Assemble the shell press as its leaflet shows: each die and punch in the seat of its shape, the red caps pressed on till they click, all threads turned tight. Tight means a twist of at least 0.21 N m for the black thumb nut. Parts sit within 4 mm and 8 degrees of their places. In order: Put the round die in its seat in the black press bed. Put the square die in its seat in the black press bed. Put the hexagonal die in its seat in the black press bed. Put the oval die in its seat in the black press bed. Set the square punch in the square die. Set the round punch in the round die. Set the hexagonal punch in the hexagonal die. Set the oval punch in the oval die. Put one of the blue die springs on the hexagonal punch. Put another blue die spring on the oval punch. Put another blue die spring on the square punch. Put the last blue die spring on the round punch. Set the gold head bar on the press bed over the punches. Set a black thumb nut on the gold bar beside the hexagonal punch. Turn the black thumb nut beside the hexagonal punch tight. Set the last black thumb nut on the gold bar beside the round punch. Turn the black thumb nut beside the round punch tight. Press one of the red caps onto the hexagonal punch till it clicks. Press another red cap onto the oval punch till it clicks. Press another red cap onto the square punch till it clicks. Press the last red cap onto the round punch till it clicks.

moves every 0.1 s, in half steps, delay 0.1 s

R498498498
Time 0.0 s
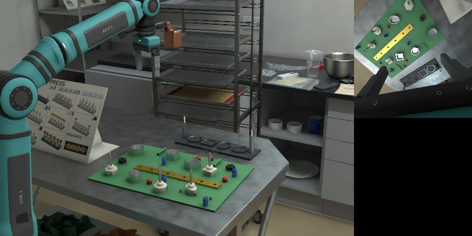C520 R472610666500600500445500584110

R488496501500498500500
R473494508500492500500
R446490519500486500500
R419486528500478500500
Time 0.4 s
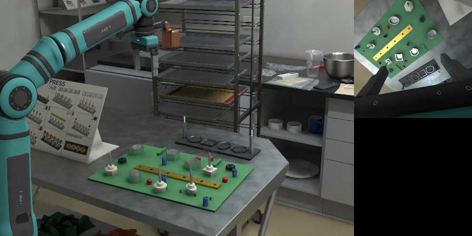C520 R469610667500600500443500582110

R398482537500472500500
R386480539502468500500
R381480543502468500500
R379480543500466500500
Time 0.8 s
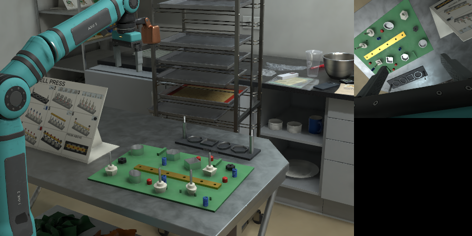C520 R452607674500600500430500572110

R379480543500466502500
R379480543500466502500
R379480543502468502500
R379480543502468502500
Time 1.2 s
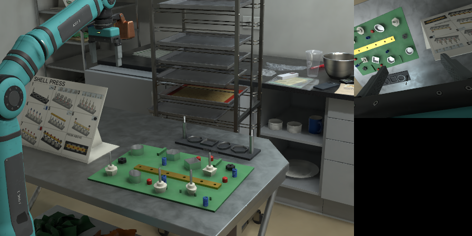C520 R429604683501600499416501554110

R379480543502466502500
R379480543500466502500
R379480543500466500500
R379480543500468500500
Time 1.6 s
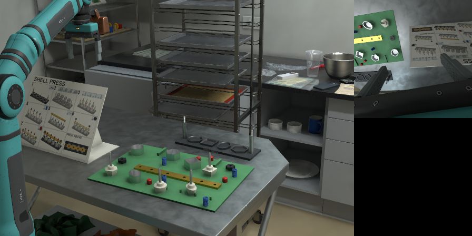C520 R408601691501600499407501536110

R380480541502468502500
R384482541502468502500
R400482535500472502500
R421486527500478502500
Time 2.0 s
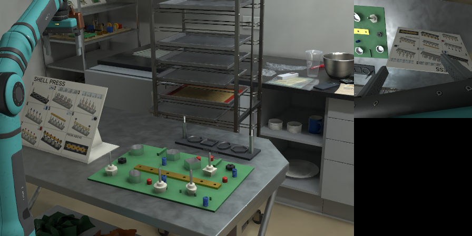C520 R388598698501600500402501518110

R450490515500486502500
hold
R492496499
hold
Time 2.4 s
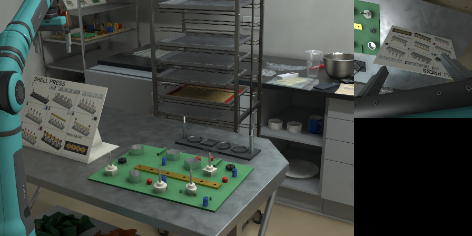C520 R382597701500600500401500512110

hold
hold
hold
R498496496
R499494494
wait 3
